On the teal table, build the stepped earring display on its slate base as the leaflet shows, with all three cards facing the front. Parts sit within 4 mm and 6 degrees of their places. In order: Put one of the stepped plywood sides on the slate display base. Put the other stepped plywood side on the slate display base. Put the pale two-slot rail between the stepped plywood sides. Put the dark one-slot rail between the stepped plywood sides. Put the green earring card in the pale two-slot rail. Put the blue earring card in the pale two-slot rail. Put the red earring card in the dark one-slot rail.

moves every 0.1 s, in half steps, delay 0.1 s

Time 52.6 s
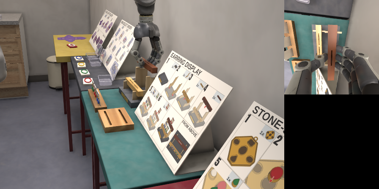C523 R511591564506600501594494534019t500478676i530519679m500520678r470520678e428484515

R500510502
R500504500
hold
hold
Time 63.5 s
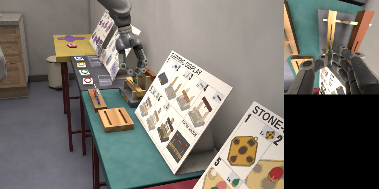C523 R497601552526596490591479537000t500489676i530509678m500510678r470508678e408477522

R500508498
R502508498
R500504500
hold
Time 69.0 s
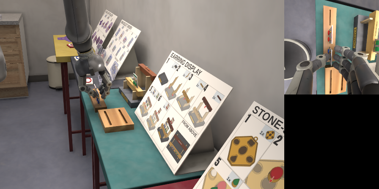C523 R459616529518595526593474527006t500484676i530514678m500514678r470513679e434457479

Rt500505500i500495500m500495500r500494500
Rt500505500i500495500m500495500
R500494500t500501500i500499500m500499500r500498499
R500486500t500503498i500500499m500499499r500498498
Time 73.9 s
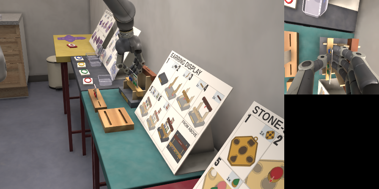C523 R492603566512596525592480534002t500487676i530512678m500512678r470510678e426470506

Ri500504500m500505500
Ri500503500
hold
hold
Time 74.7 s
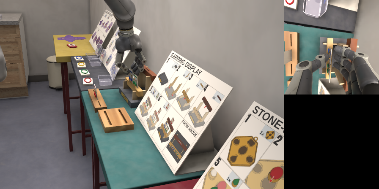C523 R492601566512596525592480534014t500481676i530517678m500517678r470518678e425469506

R469466485494502499500
R436492468491504497500
R413514456487504496500
R405526451485504496500
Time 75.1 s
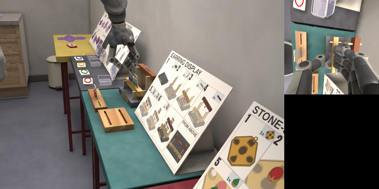C523 R480596560514597519592480533014t500481676i530517678m500518678r470518678e413460504

R402532450486506498500
R402534450486506498500
R413534454488506498500
R431536465489504498500
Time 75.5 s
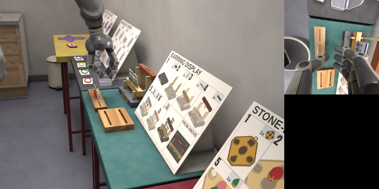C523 R461603550517598510593481531014t500481676i530517678m500518678r470518678e403457506

R458534479
R482526491496502501500
R498516498
R500510500
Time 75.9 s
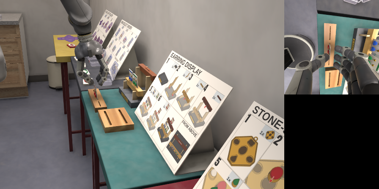C523 R454609546518598506594481530014t500481676i530517678m500518678r470518678e397458510

hold
R502502500
hold
hold
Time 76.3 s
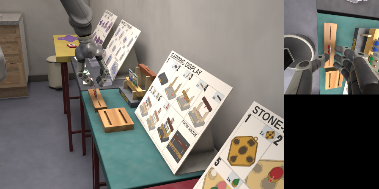C523 R454610546517598505594482530014t500481676i530517678m500518678r470518678e398459511

hold
R500506500
R500514500502500498500
R500524500
R498530500
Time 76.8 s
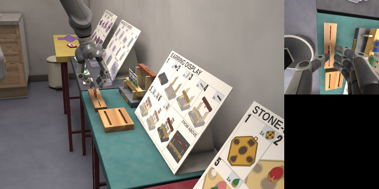C523 R454612546518598506593481530014t500481676i530517678m500518678r470518678e398460511

R500526500
R500516500
R500508500
hold
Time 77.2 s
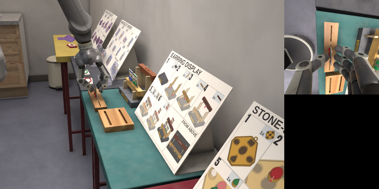C523 R454617546518598506593481530014t500481676i530517678m500518678r470518678e400463514

hold
hold
Rt500505500i500496500m500495500r500494499
hold
Ri500496500r500494500
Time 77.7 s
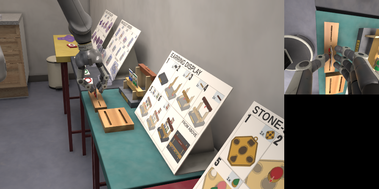C523 R454617546518598506593481530013t500481676i530517678m500517678r470517678e401464514

Rt500505500i500496500m500495500r500496500
Rt500505500i500496500m500495500r500496500
Ri500496500m500495500r500495500
Rt500504500i500496500m500496500
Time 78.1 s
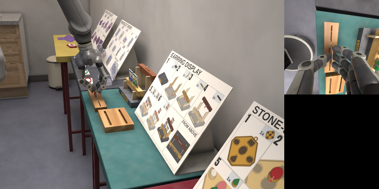C523 R454617546518598506593481530000t500487676i530511678m500511678r470510678e401464514

Rt500501500i500501500m500499500r500500499
Rt500504498i500500499m500498499r500499499
Rt500507497i500499499m500496498r500498498
Rt500508497i500497499r500496499
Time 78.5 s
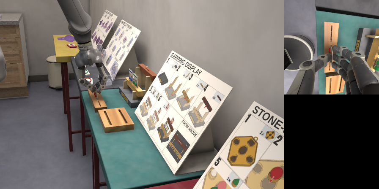C523 R454617546518598506593481530000t500489676i530510677m500510678r470509678e401464514

Rt500507497m500495498
R500494500t500507497i500497499r500496499
R500486500m500494498
R504470499
R510452500
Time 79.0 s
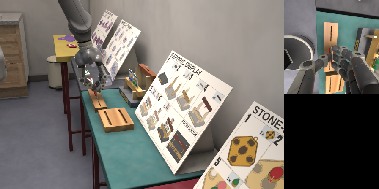C523 R454615546518598506593481530000t500489676i530510677m500510678r470509678e400463513

R524438508e476476480
R547430516498498500500e489482484
R569430523e510490486
R584438527498498502500e525500494
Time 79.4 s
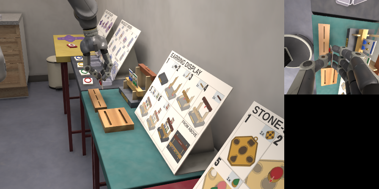C523 R461601549518598506593481531000t500489676i530510677m500510679r470509678e397458509

R590446529
R594450531
R594452531500498502500
R594454531
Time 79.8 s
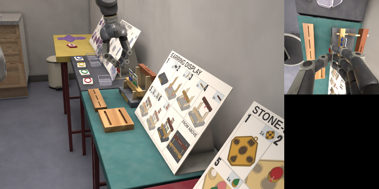C523 R484588556516599505593483532000t500489676i530510677m500510679r470509678e406460509

R596460530500498502500
R595464533
R586476528500498500500
R571492523
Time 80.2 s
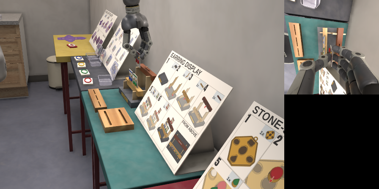C523 R502580562515599505593484533000t500489676i530510677m500510679r470509678e416467510

R547506514
R519512507
R502512502
R498508500
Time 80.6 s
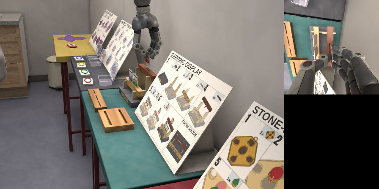C523 R511582565515599505593485534000t500489676i530510677m500510679r470509678e423475512

hold
R500502500
hold
hold
R498504500502498498500
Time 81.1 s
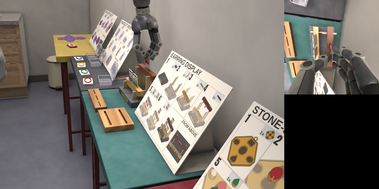C523 R510583565515599505593484534000t500489676i530510677m500510679r470509678e423475512

R496506499501496496500
R496506499
R500506500
R502508500
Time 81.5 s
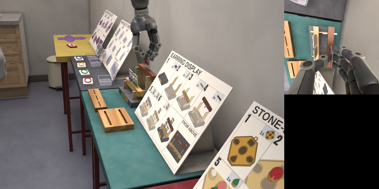C523 R510584565517598506592482535000t500489676i530510677m500510679r470509678e423474512

R500508500
R498508500
R500510500
R502510500
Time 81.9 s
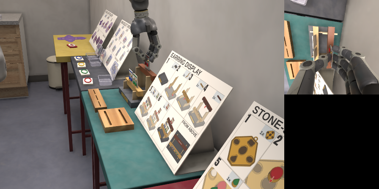C523 R510585565517598506592482535000t500489676i530510677m500510679r470509678e423475513

R500508500
R500508500
R500508498
hold
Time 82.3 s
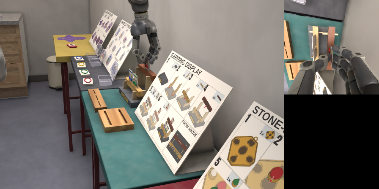C523 R510588565517598506592482535000t500489676i530510677m500510679r470509678e423476513

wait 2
Rt500505498i500498499m500496498r500497499
Rt500502500i500499500m500499500r500499500
R500500500t500499500i500501500m500501500r500501500
Rt500498500i500502500m500502500r500502500
Rt500497500i500504500m500503500r500504500
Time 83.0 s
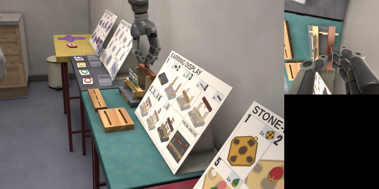C523 R510588565517598506592482535000t500488676i530510678m500511679r470509678e423476513

Rt500495500i500505500m500504500r500505500
Rt500487500i500512501m500512500r500512500
Rt500481499i500518500m500516499r500517499
Rt500479499i500518500m500517499r500517499
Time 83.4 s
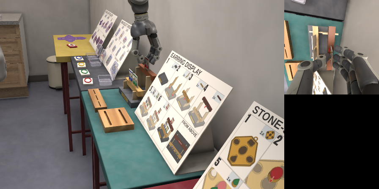C523 R510588565517598506592482535014t500481676i530518678m500518679r470517678e423476513

Ri500514500m500515500r500516500
Rt500491500m500510500
Ri500504500
hold
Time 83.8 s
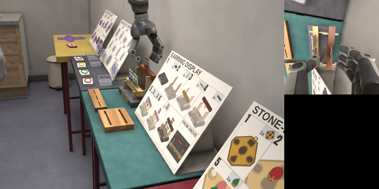C523 R510588565517598506592482535047t500464676i530534678m500534678r470534678e423476513

hold
R500498500
R500490500
R500476500
R498460500
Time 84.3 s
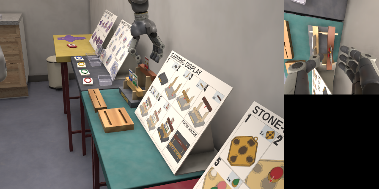C523 R510587565517598506592482535049t500463676i530535678m500536678r470535678e423476513

R493446497
R476434492
R457426485e452446480
R446434483
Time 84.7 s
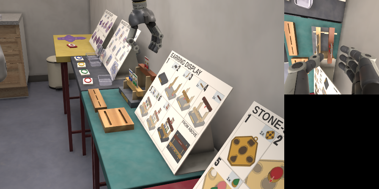C523 R505572563517598507592482535049t500463676i530535678m500536678r470535678e416466509

R446448483
R462464488
R476476492
hold
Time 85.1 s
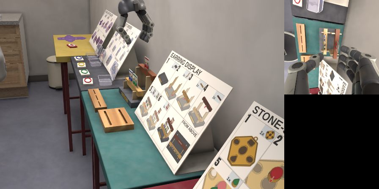C523 R497563560517598507592481535050t500463676i530535678m500536678r470535678e409459505

hold
R500504500
hold
hold
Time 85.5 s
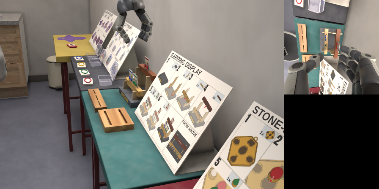C523 R496563560517598506592482535050t500463676i530535678m500536678r470535678e409458504

hold
hold
hold
hold
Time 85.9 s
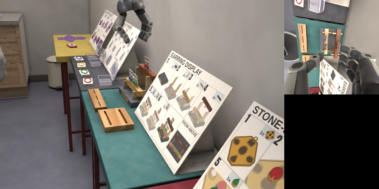C523 R496563560517598506592482535050t500463676i530535678m500536678r470535678e409458504

hold
hold
hold
hold
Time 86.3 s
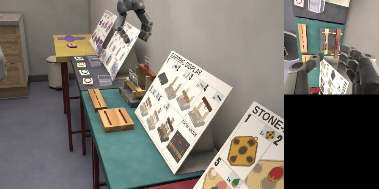C523 R496563560517598506592482535050t500463676i530535678m500536678r470535678e409458504

done
